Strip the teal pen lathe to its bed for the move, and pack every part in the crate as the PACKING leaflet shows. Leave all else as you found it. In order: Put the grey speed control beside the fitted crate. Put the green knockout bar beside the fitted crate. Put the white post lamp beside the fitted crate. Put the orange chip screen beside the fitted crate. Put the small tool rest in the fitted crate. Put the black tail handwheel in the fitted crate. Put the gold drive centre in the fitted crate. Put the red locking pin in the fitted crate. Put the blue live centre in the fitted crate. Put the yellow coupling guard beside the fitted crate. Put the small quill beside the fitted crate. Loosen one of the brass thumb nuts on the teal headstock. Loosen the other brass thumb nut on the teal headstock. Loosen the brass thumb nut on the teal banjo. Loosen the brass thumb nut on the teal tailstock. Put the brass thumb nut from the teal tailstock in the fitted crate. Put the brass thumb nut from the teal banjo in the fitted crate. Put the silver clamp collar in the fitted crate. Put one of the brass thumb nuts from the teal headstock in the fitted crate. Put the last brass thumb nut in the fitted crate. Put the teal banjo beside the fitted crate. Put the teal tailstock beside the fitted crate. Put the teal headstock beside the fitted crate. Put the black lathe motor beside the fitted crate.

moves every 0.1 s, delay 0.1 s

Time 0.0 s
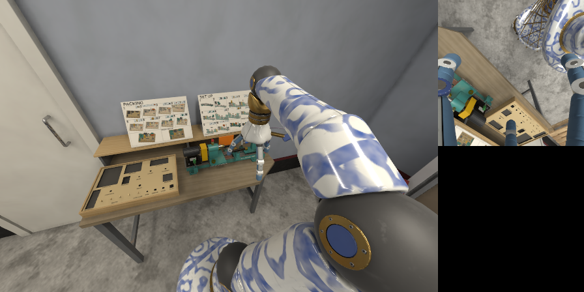C538 R530591345500600499420500440142t500418647i571541647m429541647e539542266 E463538

hold
E510501
E535503
E569506
E600509
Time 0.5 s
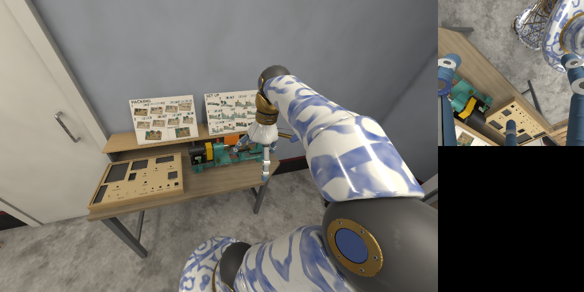C539 R538591343500600499416500446142t500418647i571541647m429541647e541541263 E468539

E618511
E617511
E598509
E563506
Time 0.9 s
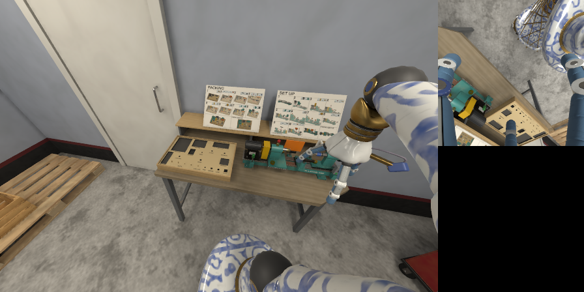C541 R585590314500600500400500490142t500418647i571541647m429541647e552541242 E495541

hold
hold
hold
hold
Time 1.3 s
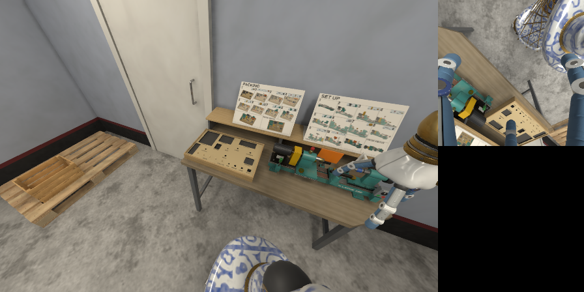C542 R598589300499600500400500506142t500418647i571541647m429541647e553540234 E504542

hold
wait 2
R500495500e500495500
R500487500e500487500
R500480500e500480500
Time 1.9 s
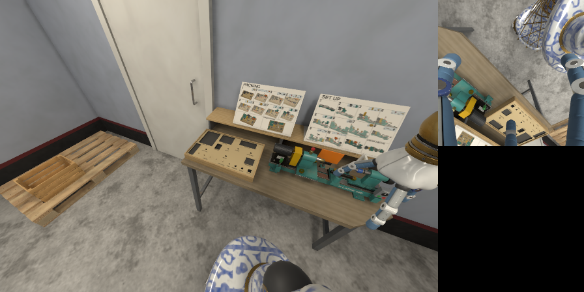C542 R598589300499600500400500506142t500418647i571541647m429541647e553541234 E504542

R500476500e500478500
R500476500e500478501
R500481500e500479500
R500489500e500486499
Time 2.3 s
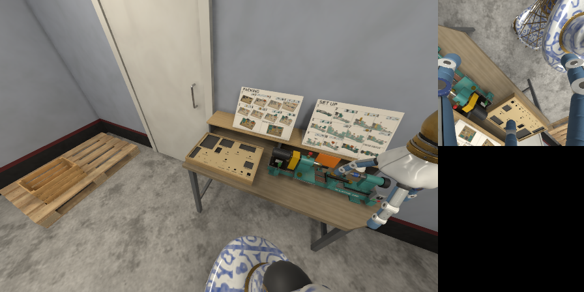C542 R598589300499600500400500506142t500418647i571541647m429541647e553540234 E504542

hold
hold
hold
hold
